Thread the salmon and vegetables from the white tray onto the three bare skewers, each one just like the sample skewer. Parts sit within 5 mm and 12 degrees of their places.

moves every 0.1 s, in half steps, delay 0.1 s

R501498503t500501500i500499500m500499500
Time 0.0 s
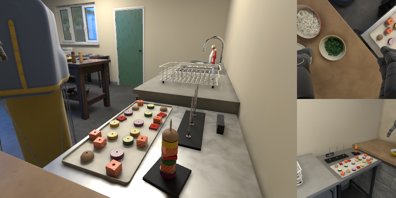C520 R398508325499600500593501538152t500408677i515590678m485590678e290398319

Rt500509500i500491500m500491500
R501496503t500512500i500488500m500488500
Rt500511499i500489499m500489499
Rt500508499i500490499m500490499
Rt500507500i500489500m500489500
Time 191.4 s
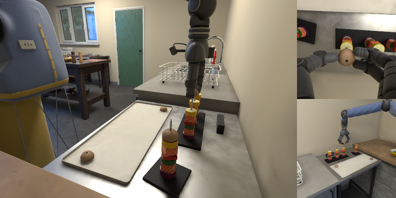C520 R536544374499600500537500593029t500472659i515523660m485524660e434432340

R499530504
R499538502
R497542501
R497540503e511526500
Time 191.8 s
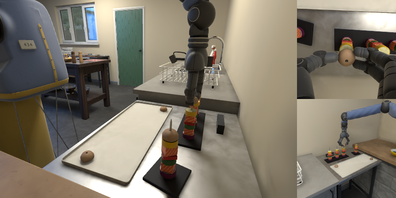C520 R536552374499600500537501593029t500472659i515523660m485524660e435437339

R497528501
R497516501i500498499
hold
hold
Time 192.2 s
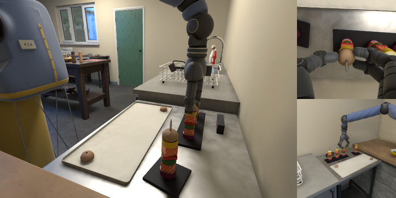C520 R536557374499600500537500593029t500472659i515523660m485524660e436439339

Rm500495498
hold
Rt500502500i500499500m500497499
R497496503t500500501i500500501m500500501
R497494503t500498500i500502500m500502500
R499494502t500497500i500503500m500503500
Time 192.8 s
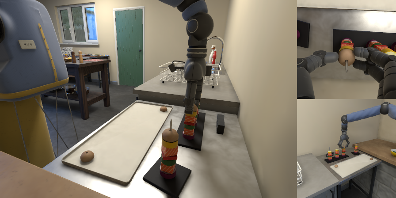C520 R536556374499600500537501593031t500471659i515523660m485526661e436439339

R497488503t500496499i500504499m500504499
R494476504t500496500i500507500m500506500
R480470510m500504499
R455476520t500499500
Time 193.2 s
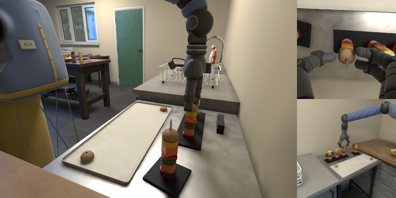C520 R534553375499600500537501593041t500467659i515530660m485531660e434436337

R429488526e469486461
R410496527500502500500e462488452
R404504513500510500500e457498442
R407512492502522501500e455512435
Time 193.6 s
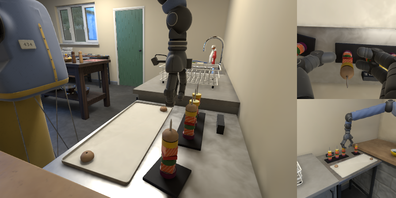C520 R517552379501600499540501592042t500466659i515531660m485531660e425433326

R411520475501532503500e453522430
R410526462501536503500e446526426
R411526458501536503500e443528427
R412526456502538501500e440528430
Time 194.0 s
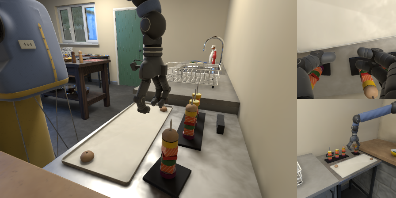C520 R500557372500600499559500581042t500466659i515531660m485531660e416436315

R413524458500536500500
R413524458499536502500
R413526458501536503500
R414526457501536503500e432530442
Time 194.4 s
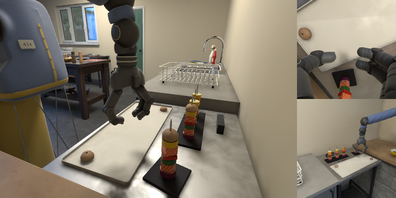C520 R479564361500600500581500559042t500466659i515531660m485531660e398443296

R412524456500534500500e426528444
R412524456500534500500e425528448
R415526459499536502500e426530450
R420524461499534502500e429532456
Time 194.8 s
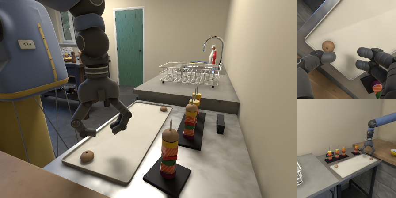C520 R460570351501600500594499535042t500466659i515531660m485531660e382448284

R439524470499528502500e444532465
R463526485499520502500e473522482
R484520497499512502500
R497508501
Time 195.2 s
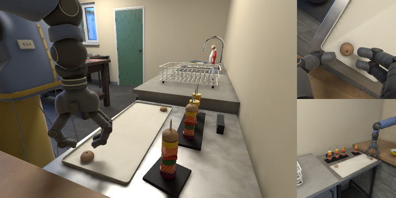C520 R451575346500600500598500520042t500466659i515531660m485531660e375452280

hold
hold
hold
R499510502
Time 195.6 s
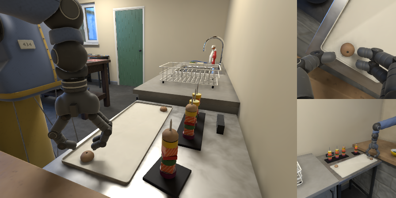C520 R451576346500600500598500519042t500466659i515531660m485531660e375453280

R501524503
R499536504498500499500
R499538504
R499530504
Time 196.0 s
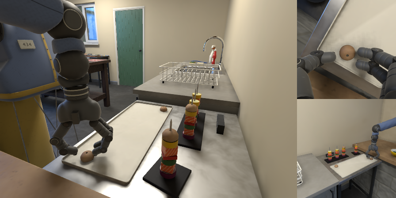C520 R452582346499600499598501520042t500466659i515531660m485531660e377455280

R497520501
R497508501
hold
hold
